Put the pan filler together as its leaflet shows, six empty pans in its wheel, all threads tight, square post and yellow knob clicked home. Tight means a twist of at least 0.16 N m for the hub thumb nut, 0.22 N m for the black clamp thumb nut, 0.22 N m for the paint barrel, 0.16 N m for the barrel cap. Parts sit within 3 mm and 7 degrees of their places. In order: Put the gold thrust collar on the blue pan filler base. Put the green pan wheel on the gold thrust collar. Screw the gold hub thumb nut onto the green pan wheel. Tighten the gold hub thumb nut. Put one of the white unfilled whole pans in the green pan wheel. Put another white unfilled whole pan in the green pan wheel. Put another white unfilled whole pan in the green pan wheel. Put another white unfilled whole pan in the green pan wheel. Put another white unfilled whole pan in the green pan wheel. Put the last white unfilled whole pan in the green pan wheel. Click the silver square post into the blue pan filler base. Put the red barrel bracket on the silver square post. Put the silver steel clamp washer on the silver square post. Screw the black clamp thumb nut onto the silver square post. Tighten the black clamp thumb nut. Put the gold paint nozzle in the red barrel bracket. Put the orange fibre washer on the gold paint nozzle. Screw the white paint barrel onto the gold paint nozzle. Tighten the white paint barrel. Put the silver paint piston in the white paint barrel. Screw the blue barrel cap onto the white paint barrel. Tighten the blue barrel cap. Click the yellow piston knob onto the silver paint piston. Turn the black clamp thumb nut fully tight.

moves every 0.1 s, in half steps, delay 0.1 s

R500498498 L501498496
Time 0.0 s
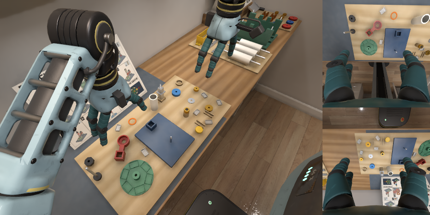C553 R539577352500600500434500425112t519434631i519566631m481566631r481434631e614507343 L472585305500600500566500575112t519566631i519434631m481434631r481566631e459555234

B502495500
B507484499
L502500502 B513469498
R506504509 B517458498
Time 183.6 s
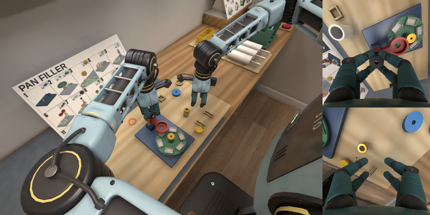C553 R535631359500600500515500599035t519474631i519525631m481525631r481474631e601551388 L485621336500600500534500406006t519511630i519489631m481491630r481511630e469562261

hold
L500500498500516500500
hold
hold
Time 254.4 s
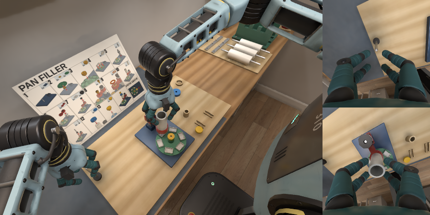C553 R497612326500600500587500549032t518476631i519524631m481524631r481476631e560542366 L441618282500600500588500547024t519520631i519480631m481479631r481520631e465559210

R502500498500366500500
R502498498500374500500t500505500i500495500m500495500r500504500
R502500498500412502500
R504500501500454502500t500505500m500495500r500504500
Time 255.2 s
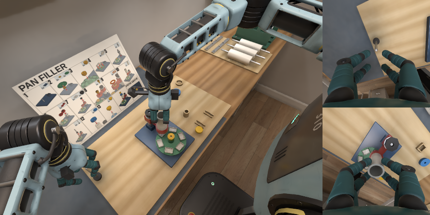C553 R497612325500600500505500600018t518483631i519518631m481518631r481481631e560545367 L441618282500600500588500547024t519520631i519480631m481479631r481520631e465559210

Ri500496500r500499500
Ri500495500
Rt500502499i500499499m500498499r500502499
R502500498500508500500t500508497i500491496m500488496r500511496
R502500498500548500500t500514495i500483492m500480492r500520492e497492495
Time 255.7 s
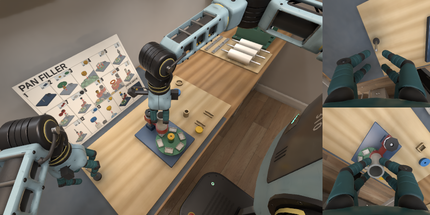C553 R497612325500600500506500600015t518483631i519514631m481519631r481480631e560545367 L441618282500600500588500547024t519520631i519480631m481479631r481520631e465559210

R504500501500594500500t500516493i500478489m500476489r500524489
R504498501500626500500t500509497i500486494m500483493r500516494
R504498501500638500500t500509496i500484493m500482492r500518493
R504498501500642500500t500510496i500482492m500479491r500520492
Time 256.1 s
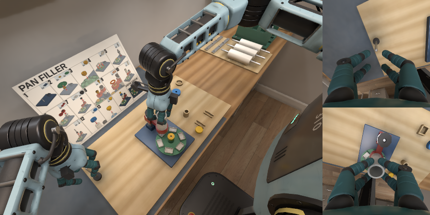C553 R497612325500600500548500588007t519488629i519511630m481516630r481483630e560543367 L441618282500600500588500547024t519520631i519480631m481479631r481520631e465559210

R504498501500642500500t499512495i500480490m500477489r500522490
R502498500500642500500
R502498498500642500500t499511495e499482494
R502498498500642500500
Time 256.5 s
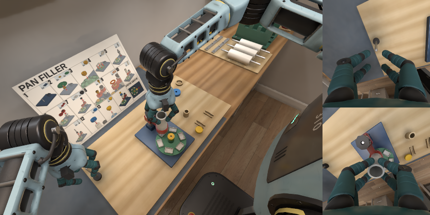C553 R497612326500600500598500521006t519489629i519511630m481516630r481484630e560542367 L441618282500600500588500547024t519520631i519480631m481479631r481520631e465559210

R502498498500642500500
R504498499500642498500
R504498501500634498500
R504498501500596500500
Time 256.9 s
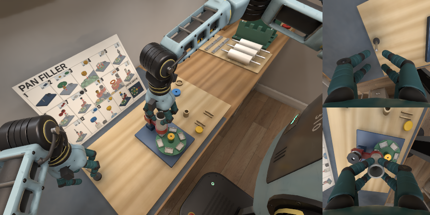C553 R497612325500600500580500440006t519489629i519511630m481516630r481484630e560538365 L441619282500600500588500547024t519520631i519480631m481479631r481520631e465559210

hold
Rt499509496i500484492m500481492r500519492
Rt499507497i500486493m500483493r500516493
Rt499509496i500484492m500481491r500519492
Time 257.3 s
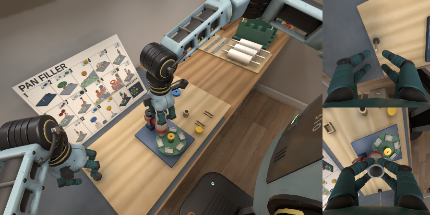C553 R497612325500600500548500412006t519489629i519511630m481516630r481484630e560537365 L441618282500600500588500547024t519520631i519480631m481479631r481520631e465559210

Rt499510496i500482491m500478490r500521491
Rt499511495i500481490m500477489r500522490
R504498501500514500500
R504498501500538500500
R504498501500546500500
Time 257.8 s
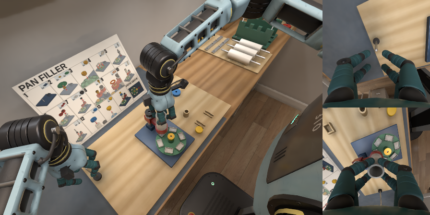C553 R497612325500600500547500412005t519489629i519511630m481516630r481484630e560537365 L441618282500600500588500547024t519520631i519480631m481479631r481520631e465559210

R504498501500534500500
hold
hold
hold
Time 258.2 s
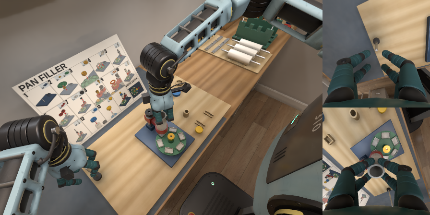C553 R497612325499600499528500404005t519489629i519511630m481516630r481484630e560536365 L441618282500600500588500547024t519520631i519480631m481479631r481520631e465559210

R504498501502512498500
R504498501502520498500
R504498501500518500500
hold
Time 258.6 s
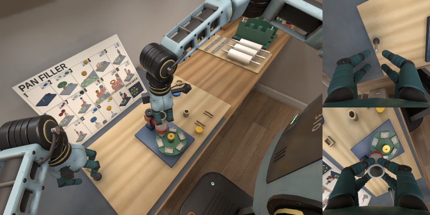C553 R497612325500600500523500403005t519489629i519511630m481516630r481484630e560536364 L441619282500600500588500547024t519520631i519480631m481479631r481520631e465559210

hold
hold
hold
Rt500508496i500486493m500482492r500516493 L502508500
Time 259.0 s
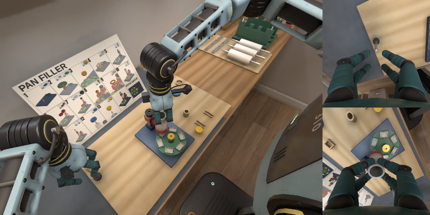C553 R497612325499600500520500402005t519489629i519510630m481516631r481484630e560536365 L441618282500600500588500547024t519520631i519480631m481479631r481520631e465559210

R504496501t500503499i500495498m500494498r500506498 L504520503
Rt500499500i500501500m500501500r500499500 L504534503
Rt500497500i500503500m500503500r500497500 L504542503
R504496501t500495500i500505500m500504500r500495500 L502536500
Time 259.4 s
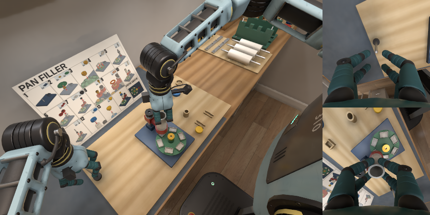C553 R497612325499600500520500402006t519489629i519511630m481518631r481484630e560536365 L441621282501600500588500547024t519520631i519480631m481479631r481520631e465560210

R502490500m500500499r500498500 L502526498t500495500i500506500m500506500r500494500
R502470498t500490501i500511500m500506499r500492500
R505452505500494500500t499486502i500518501m500513500r500489501 Lt500495500i500506500m500506500r500494500
R513446535500466500500t499487501 L504500501t500495500i500506500m500506500r500494500
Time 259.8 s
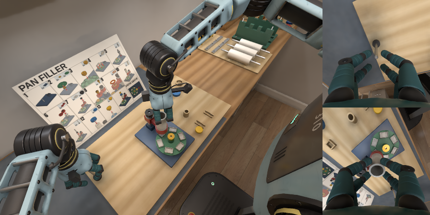C553 R497610325500600500519500402019t519482630i519518630m481523631r481478630e560535365 L441627282501600500588500547017t519516631i519484631m481483631r481516631e465561211

R522454570500436500500i500508500m500505500 Lt500495500i500506500m500506500r500494500
R530472602500414500500i500502500 Lt500495500i500506500m500506500r500494500
R536492620500406500500t500499500m500498500 Lt500494500i500506500m500506500r500494500
R539508627502404500500e565518552 Lt500499500i500501500m500506500r500494500
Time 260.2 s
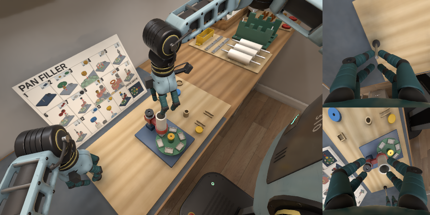C553 R500602335499600499548500412045t518470631i519531631m481532631r481469631e567533370 L441627282500600500588500547006t519511631i519489632m481490631r481510631e465562211

R539518627502404500500e562520546 Lt500496497i500508496m500505497r500495497
R537528624502404500500 Lt500490495i500517491m500513493r500487493
R536538620502402500500 Lt500484492i500525486m500521487r500479487
R535550616502402500500 Lt500484492i500525486m500521487r500479487
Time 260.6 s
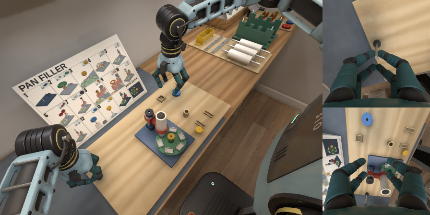C553 R506605357499600499588500453046t518469631i519531631m481531631r481469631e579537379 L441627282500600500588500547003t519510631i519491631m481494631r481506631e465561210

R534564609502402500500
R530580598502404500500
R525596583502404500500
R520606561502404500500
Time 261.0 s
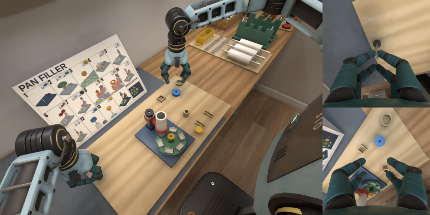C553 R512615377500600499599500510046t518469631i519531631m481531631r481469631e587544384 L441627282500600500588500547002t519509630i519491631m481495630r481505630e465561210

R514608542502402502500
R508596522502402502500
R504576509502408502500e485534495
R502544502502436502500
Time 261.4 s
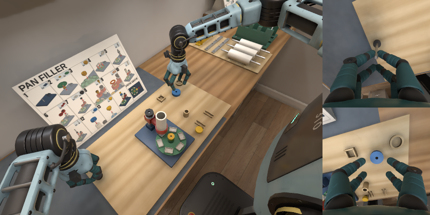C553 R514634386501600499577500564046t518469631i519531631m481531631r481469631e587554384 L441627282500600500588500547002t519509630i519491631m481495630r481505630e465561210

hold
R500502498502490502500
R502500498
R502500498
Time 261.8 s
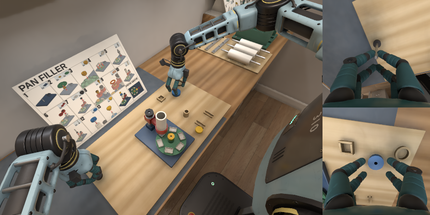C553 R514639386500600500556500583046t518469631i519531631m481531631r481469631e586556384 L441627282500600500588500547002t519509630i519491631m481495630r481505630e465562210

hold
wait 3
L500498498
hold
hold
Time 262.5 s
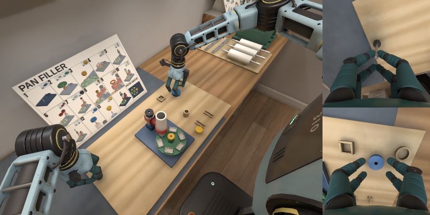C553 R514639386500600500556500583046t518469631i519531631m481531631r481469631e586556384 L441627282500600500588500547002t519509630i519491631m481495630r481505630e465562210

hold
Re493494496 L502492498e499488504
L504482499
L504460501500506502500
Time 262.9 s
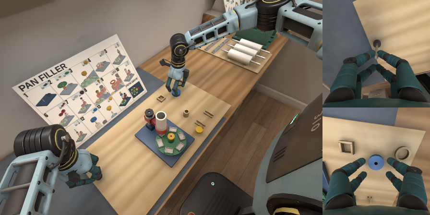C553 R514639386500600500556500583046t518469631i519531631m481531631r481469631e586556384 L441627282500600500588500547002t519509630i519491631m481495630r481505630e465562210

L506442501500510502500
L507420504500516500500
L513412507500518500500
L520408512500520500500
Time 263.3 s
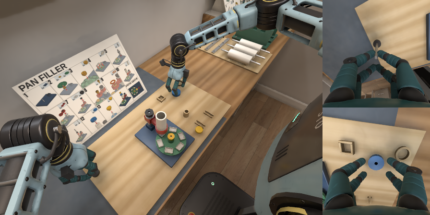C553 R514640386500600500556500583046t518469631i519531631m481531631r481469631e586555384 L442616283500600500591500541002t519509630i519491631m481495630r481505630e465558210

L529410518500520500500
L538414524500520500500
L543420529498520498500
L550428535498520500500
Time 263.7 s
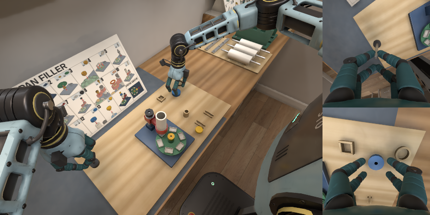C553 R514639386500600500556500583046t518469631i519531631m481531631r481469631e586555384 L445603285499600501595500532002t519509630i519491631m481495630r481505630e464555211

L557436539498520500500
L565442542500520500500
L568448545500520498500e492480549
L572456548500520498500e491482551
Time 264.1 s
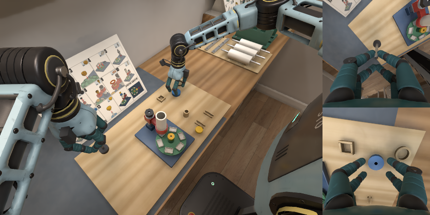C553 R514640386500600500556500583046t518469631i519531631m481531631r481469631e586555384 L456590293499600500598501518002t519509630i519491631m481495630r481505630e463552217

L573464550500520500500e493482562
L575470551500520500500e495484562
L575476553500520500500e499476565
L577480553500520498500e501470562
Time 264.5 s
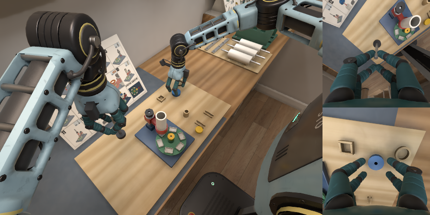C553 R514640386500600500556500583046t518469631i519531631m481531631r481469631e586555384 L469584302499600500600501506002t519509630i519491631m481495630r481505630e462549227

L579484553500520498500
L579488551500520498500
L579492553500520498500
L579496553500520500500
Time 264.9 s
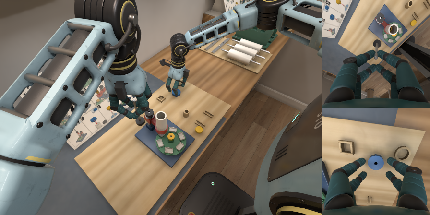C553 R514639386500600500556500583046t518469631i519531631m481531631r481469631e586555384 L482581311500600499600500494002t519509630i519491631m481495630r481505630e462544238

L575500551500520500500
L561516539502518500500
L543530527502516498500
L524528513t500486493i500525485
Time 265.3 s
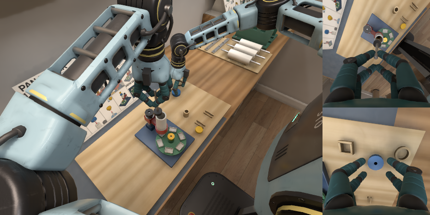C553 R515640386500600500556500583046t518469631i519531631m481531631r481469631e586555384 L494582320499600499598501482002t519509630i519491631m481495630r481505630e465543251

hold
hold
hold
hold
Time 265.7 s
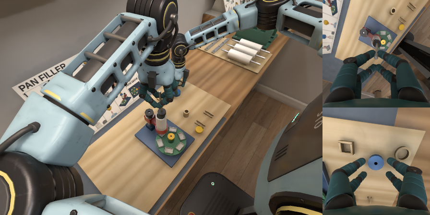C553 R514640386500600500556500583046t518469631i519531631m481531631r481469631e586555384 L496585321500600500598500479002t519509630i519491631m481495630r481505630e465545253

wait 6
L501500496
hold
hold
hold
L499500494504500503500
L500502492505500505500
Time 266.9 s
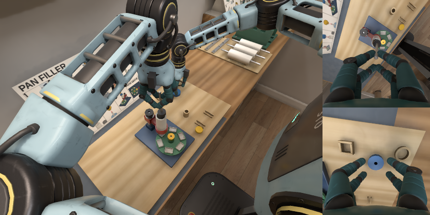C553 R514640386500600500556500583046t518469631i519531631m481531631r481469631e586555384 L496586321500600500598500479002t519509630i519491631m481495630r481505630e465545253

L500506492
L501510494
L501512496502500500500
L500512498
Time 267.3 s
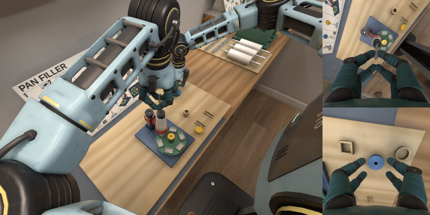C553 R514639386500600500556500583046t518469631i519531631m481531631r481469631e586555384 L496587320498600502598502479002t519509630i519491631m481495630r481505630e465545251

L500510498
L500508498
hold
hold
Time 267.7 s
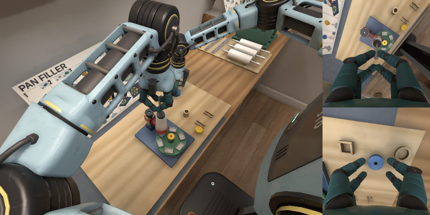C553 R514640386500600500556500583046t518469631i519531631m481531631r481469631e586555384 L496589320498600503598502479002t519509630i519491631m481495630r481505630e464546251

hold
L503500496
hold
hold
hold
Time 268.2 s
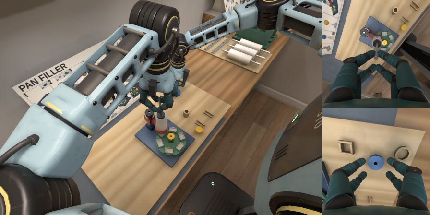C553 R514640386500600500556500583046t518469631i519531631m481531631r481469631e586555384 L496589320498600503598502479002t519509630i519491631m481495630r481505630e464547250

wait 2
L500514498
L500528498
L500540498
L502542498
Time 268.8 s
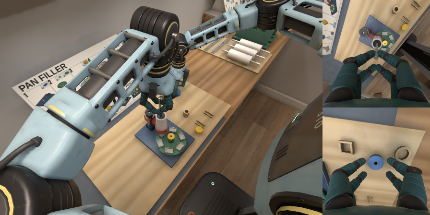C553 R514640386500600500556500583046t518469631i519531631m481531631r481469631e586555384 L496592320498600502598502479002t519509630i519491631m481495630r481505630e464548250

L502542498
L502542498
L500542498
L500540498
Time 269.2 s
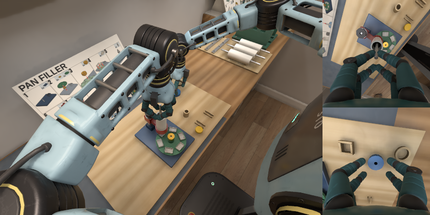C553 R514640386500600500556500583046t518469631i519531631m481531631r481469631e586555384 L496600320498600502598502479002t519509630i519491631m481495630r481505630e464551250

L500530498
L502520498
hold
hold
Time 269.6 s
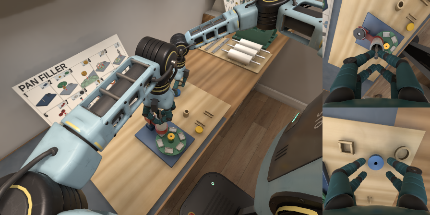C553 R514640386500600500556500583046t518469631i519531631m481531631r481469631e586555384 L496605320498600502598502479002t519509630i519491631m481495630r481505630e464554250

hold
R500506498 Lt500489495i500520489m500516491r500484491
R501516496 L500496498t500496498i500507497m500505497r500495497
R501528496 Lt500501500i500499500m500499500r500501500
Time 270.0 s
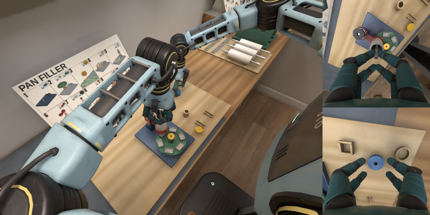C553 R514640386500600500556500583046t518469631i519531631m481531631r481469631e586555384 L496605320498600503598502479002t519509631i519491631m481494630r481505630e464554250

R500532498 Lt500503500i500497500m500497500r500503500
R502530498 Lt500505500i500495500m500495500r500505500
R502522498t500504500i500495500m500495500r500505499 L502492498t500502500i500498500m500497500
Rr500505499 L502472498t500507500i500492499m500490500r500510500
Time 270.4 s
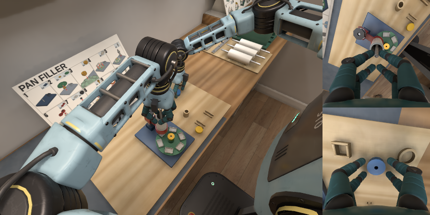C553 R514646386500600500556500583045t518470631i519531631m481531631r481469631e584558383 L496605320498600503598502479010t519514631i519487631m481490630r481509630e464554250

Rt500504500i500495500m500495500r500505500 L499450494500498500500t500514501i500485500m500483501r500517501
Rt500504500i500495500m500495500r500504500 L481444465500492500500t500513500m500484501r500516501e494472470
Rt500504500i500495500m500495500r500504500 L459452434498486500500e486474430
Rt500504500i500495500m500495500r500505500 L438470405498482498500
